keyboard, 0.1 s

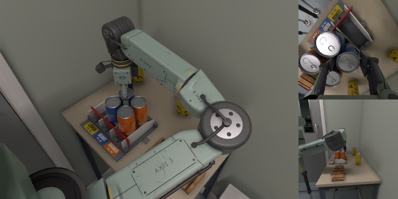R -87 521 518, 0 100 0, -1 0 100, 66. Base. Camera 645, -1 72 69, 100 1 0

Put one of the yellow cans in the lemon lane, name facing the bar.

> r10
